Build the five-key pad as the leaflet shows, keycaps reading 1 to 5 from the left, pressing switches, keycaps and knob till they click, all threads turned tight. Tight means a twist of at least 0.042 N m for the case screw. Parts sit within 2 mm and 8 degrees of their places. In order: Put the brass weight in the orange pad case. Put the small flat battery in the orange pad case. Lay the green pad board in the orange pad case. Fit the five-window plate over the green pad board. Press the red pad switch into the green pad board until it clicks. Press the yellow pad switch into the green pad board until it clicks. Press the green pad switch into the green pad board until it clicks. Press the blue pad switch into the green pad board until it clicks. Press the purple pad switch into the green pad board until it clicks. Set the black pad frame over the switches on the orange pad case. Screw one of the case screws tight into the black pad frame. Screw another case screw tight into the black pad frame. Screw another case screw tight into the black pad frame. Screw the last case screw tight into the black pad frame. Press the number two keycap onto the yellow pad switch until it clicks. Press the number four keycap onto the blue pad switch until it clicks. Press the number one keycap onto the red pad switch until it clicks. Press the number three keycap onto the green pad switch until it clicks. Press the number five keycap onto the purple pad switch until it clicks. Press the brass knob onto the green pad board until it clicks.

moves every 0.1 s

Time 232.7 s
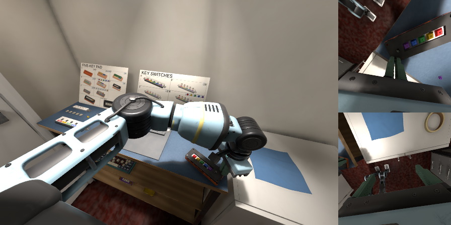C536 R614569269500600501595500467110e633517194 L553612304501600500490500600005e477547310

hold
hold
L500501501500500500510
L500501501500500500507
L500501500
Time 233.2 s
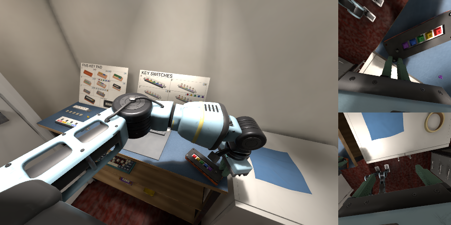C536 R614569269500600501595500467110e633517194 L553612304501600500491500600012e477547310

hold
L500500500
L500498500
L500495500
L500493500e499492500
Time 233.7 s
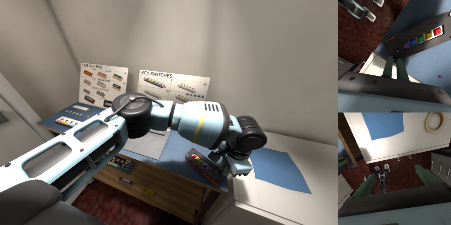C536 R614569269500600501595500467110e633517194 L553611304501600500491500600012e477546310

L500494500
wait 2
L500500500
hold
L500499500
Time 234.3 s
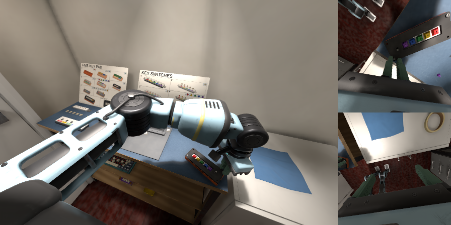C536 R614569269500600501595500467110e633517194 L553609304501600500491500600012e477544310

L500496500
L494494505500493500500
L482493514500481500500
L470494522500469500500
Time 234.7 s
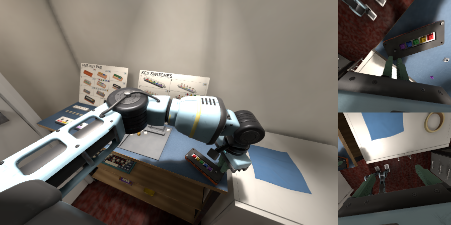C536 R614569269500600501595500467110e633517194 L550607307501600500477500597012e473543312

L463497528500460500500e462494515
L460499530500455500500e462492513
L461500530500453500500e461495511
L462500529500452500500e464498509
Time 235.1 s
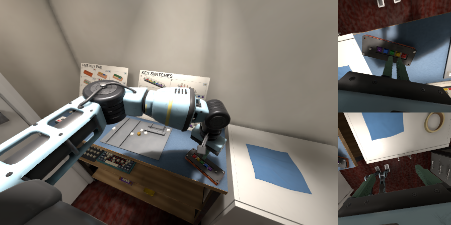C536 R614569269500600501595500467110e633517194 L533606319501600500422501563012e457540318

L463501528500452501500e466497506
L464499527500452501500e469497504
L465500526500452500500e468496502
L465501526500452500500e469497501
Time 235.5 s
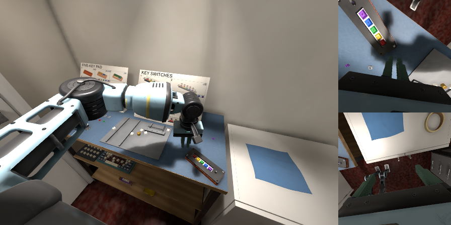C536 R614569269500600501595500467110e633517194 L517606332501600500400501494012e442539320

L465500527500453500500e471497500
L465501527499453501500e472500499
L465499528500452500500e473498498
L463500528500452500500e473498497
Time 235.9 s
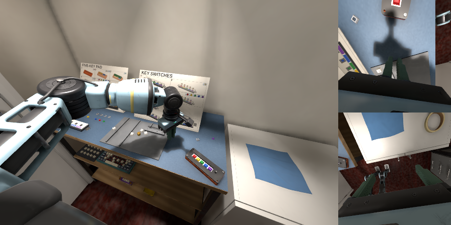C536 R614569269500600501595500467110e633517194 L501606344501600500430500428012e429538320

L462500528500453500500
L461501529500453500500
L460502531500454500500
L466505527500462500500e485502497
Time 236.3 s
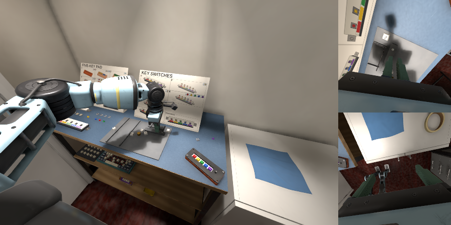C536 R614569269500600501595500467110e633517194 L484606357502600500495500400012e418540318

L478510517500475501500e493500498
L488510509501486501500e496502499
hold
hold
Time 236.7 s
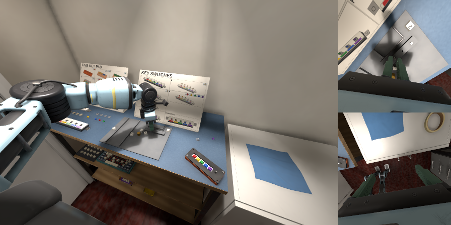C536 R614569269500600501595500467110e633517194 L477610362501600500520500402012e416540318

hold
hold
L501501500500493500500
L500502500500486500500
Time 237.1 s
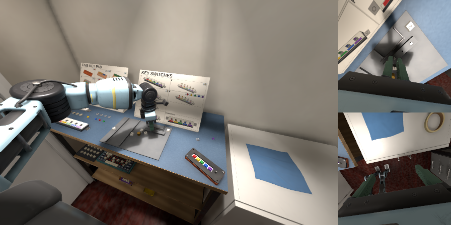C536 R614569269500600501595500467110e633517194 L477610362501600501524501403012e416540318

L500502500500483500500
L500502500500484500500
L500503500500490500500
L500505500
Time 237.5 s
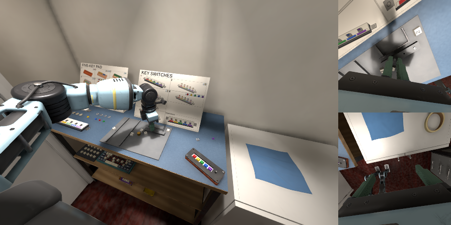C536 R614569269500600501595500467110e633517194 L477611362501600501544500410012e416541318

L500505500
L500504500
L500503500
hold
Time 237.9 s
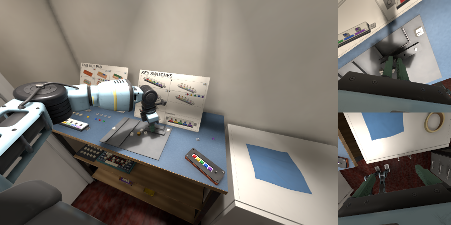C536 R614569269500600501595500467110e633517194 L477612362501600501545500411012e416542318

hold
L500500500500500500488
hold
hold
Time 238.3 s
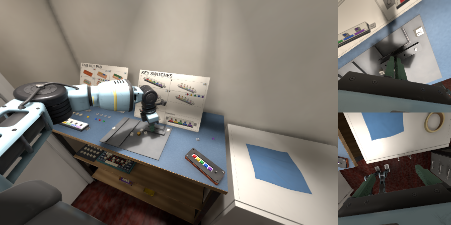C536 R614569269500600501595500467110e633517194 L477613362501600501545500411005e416542318

hold
L500499500
L500493500
L502487499500498500500
L509484495500487500500e504489500
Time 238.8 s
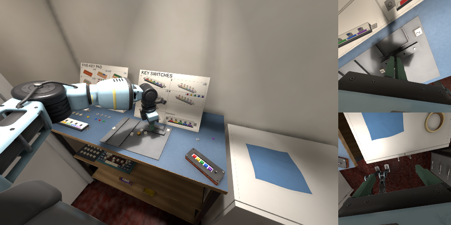C536 R614569269500600501595500467110e633517194 L478610362501600501546500411005e416540318

L518485489500474500500e509488501
L527490483500464500500e514490502
L532496480500458500500e519493503
L534499479500455500500e524495504
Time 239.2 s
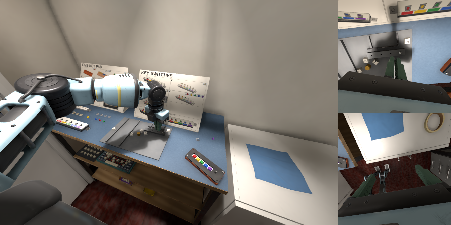C536 R614569269500600501595500467110e633517194 L488605355500600501583500444005e422536319

L532500480500455500500e523496503
L531501481500455500500e523496502
L531500481500454499500e525495502
L531500481500454499500e524496501
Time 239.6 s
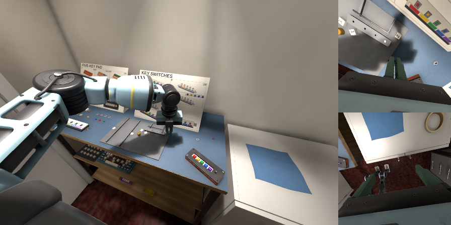C536 R614569269500600501595500467110e633517194 L503605346500600500599500510005e433534319

L530500481500454500500e526496500
L531499481500455500500e528495499
L532500480500455499500e529495498
L534501479500455499500e529497497
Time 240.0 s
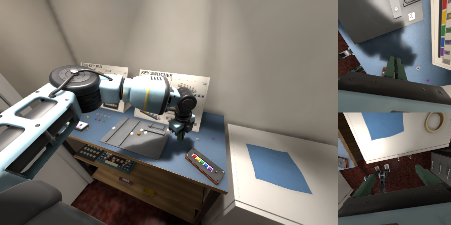C536 R614569269500600501595500467110e633517194 L516605338500600500570500571005e444532319

L535500479501457499500e531495495
L527505483500468500500e525498495
L519504490500480499500
L508506494500490500500
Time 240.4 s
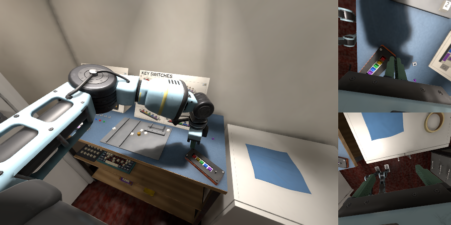C536 R614570269500600501595500467110e633517194 L529607331501600500528500596005e455532317

L502503498
L500500500
hold
hold
L500501500
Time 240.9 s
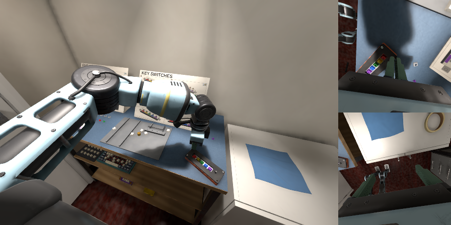C536 R614570269500600501595500467110e633517194 L529608330501600500526500597005e456532317

L500503500
L501505500
L501506500
L500507500
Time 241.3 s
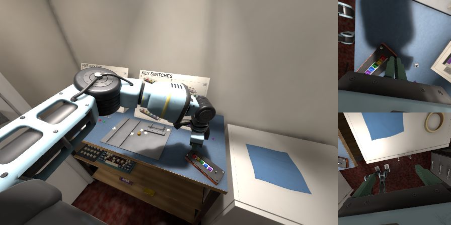C536 R614570269500600501595500467110e633517194 L529610330501600500526500597005e457533317

L500506500
hold
hold
L500501500500522499500
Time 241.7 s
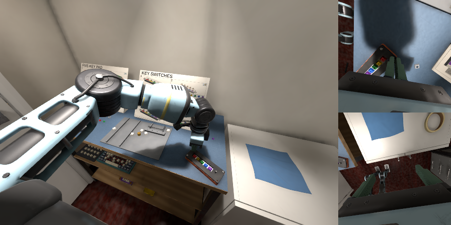C536 R614570269500600501595500467110e633517194 L529611330501600500530500595005e457534317

L500501500500545499500
L500501500500554500500e498504501
L500501500500553500500
L500501500500553500500
